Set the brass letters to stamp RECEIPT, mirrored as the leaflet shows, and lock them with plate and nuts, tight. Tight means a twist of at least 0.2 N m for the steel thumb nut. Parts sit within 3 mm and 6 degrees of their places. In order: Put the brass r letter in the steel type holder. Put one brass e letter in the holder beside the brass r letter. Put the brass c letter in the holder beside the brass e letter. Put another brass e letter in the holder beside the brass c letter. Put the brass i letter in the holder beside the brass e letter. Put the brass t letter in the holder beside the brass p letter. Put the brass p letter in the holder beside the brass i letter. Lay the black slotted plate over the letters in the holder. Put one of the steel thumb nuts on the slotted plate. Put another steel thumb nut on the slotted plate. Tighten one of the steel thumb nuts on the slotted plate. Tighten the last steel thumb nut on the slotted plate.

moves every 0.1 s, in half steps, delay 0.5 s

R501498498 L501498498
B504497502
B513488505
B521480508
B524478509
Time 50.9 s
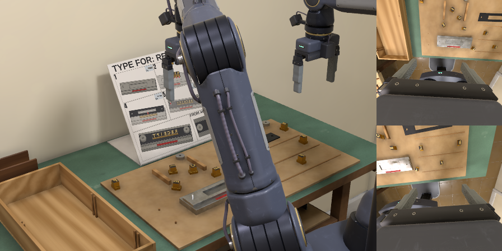C526 R583639585500600500581500558110e635573527 L504623540500600500581500558110e513573462

B518484507
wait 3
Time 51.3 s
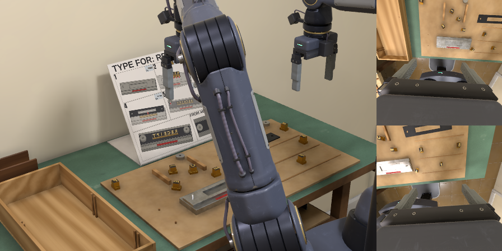C526 R582638591500600500581500559110e635573535 L504623545500600500581500559110e514573468

hold
hold
hold
hold
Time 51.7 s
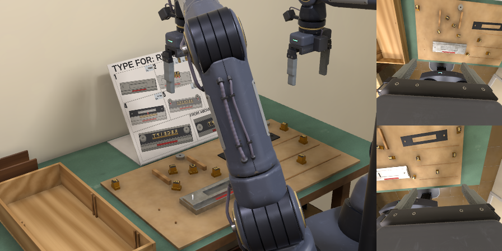C526 R581638597500600500580500560110e636573541 L504623550500600500580500560110e514572472

R500512511500510500460 L497514503500500500460
R498528527500524500460 L492534514500502500460
R496548550500542500460 L484558526500502500460
R494562566500554500500 L478576534500502500500
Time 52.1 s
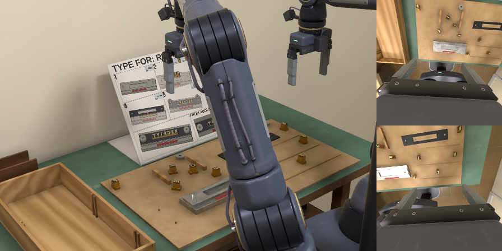C526 R581639598500600500580500560110e635573541 L504623551500600500580500560110e514573473

R493572574500562500460 L476588540500504500500
R492578581502568501460 L475594542502504501460
R495578580502568501460 L475594542502504501460
R494578581502568501460 L475596542502504501460
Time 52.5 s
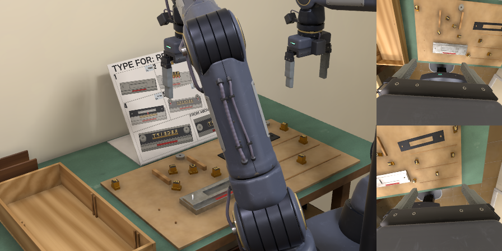C526 R580646606500600499591500540087e631573545 L501632555500600500581500559108e513574476

R492578581502568501465 L475596542500504500471
R493576579502566501500 L475592542
R494572577502564501500 L476588540502502501500
R493568572502560501500 L477580536502504501500
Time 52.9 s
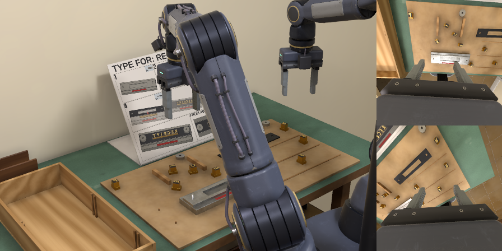C526 R579661621500600499600500498063e619578558 L497650563500600500582500557058e510578487

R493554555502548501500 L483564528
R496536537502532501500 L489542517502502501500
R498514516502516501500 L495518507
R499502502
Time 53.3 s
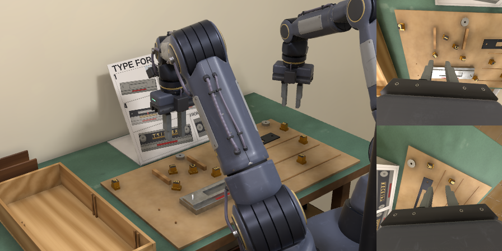C526 R578678639500600499587500450028e607589573 L492671573500600499583500555029e507586500

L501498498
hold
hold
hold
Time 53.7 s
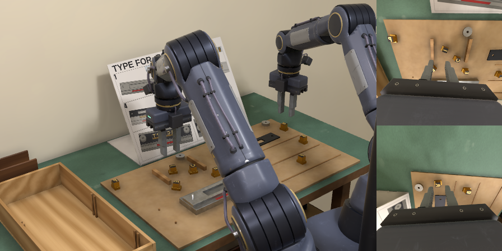C526 R577687648500600499571500430028e601597580 L489681578500600500584500554029e505592507

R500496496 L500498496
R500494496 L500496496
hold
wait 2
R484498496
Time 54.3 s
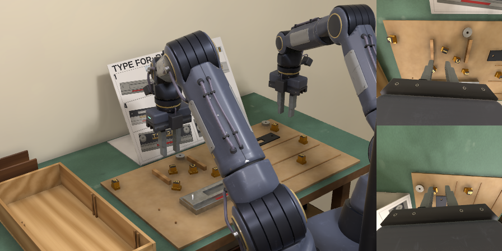C526 R577687648500600500571500430028e601597580 L489681578500600500584500554029e505592507

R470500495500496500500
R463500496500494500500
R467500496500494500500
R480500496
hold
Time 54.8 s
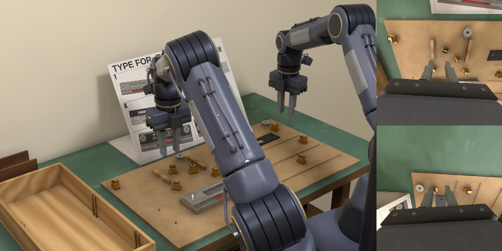C526 R577687648500600500571500430028e601597580 L489681577500600500584500554029e505592506

hold
hold
R499514497
R499532497
